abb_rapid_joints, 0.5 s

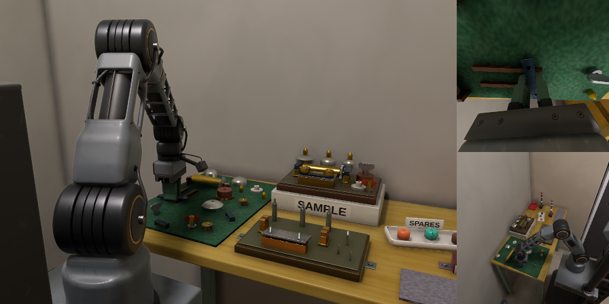R joints -23 26 107 0 47 -79, 466 170 886, 0 0 -100, -98 -21 0, 15. Torso joints 450. Base. Camera -324 -426 1261, 86 45 -25, 46 -89 -1
MoveAbsJ [-22.7,26.1,107.3,-0.1,46.7,-79.1], vmax, fine, tool0;
g_MoveTo 14.9;
Set_torso [449.6];
Set_base [0.0,0.0,0.0];

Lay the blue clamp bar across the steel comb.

MoveAbsJ [-22.2,20.9,106.5,-0.1,52.6,-79.2], vmax, fine, tool0;
g_MoveTo 8.9;
